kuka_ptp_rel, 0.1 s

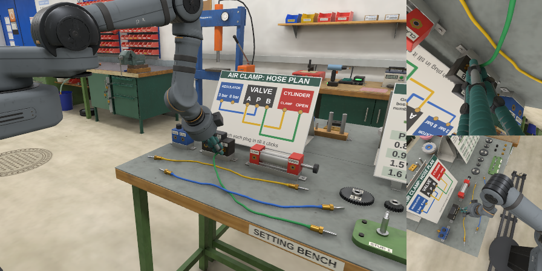R joints 51 -36 68 122 5 -61 102, 617 -200 907, 66 -2 -75, -75 1 -66, 10. Torso joints 914. Camera -158 -671 1283, 77 54 -34, 57 -82 0

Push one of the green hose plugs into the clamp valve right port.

PTP_REL {A1 0.13, A2 -0.05, A3 0.07, A4 0.24, A5 0.09, A6 -0.35, A7 0.02}
GRIP(0.0)
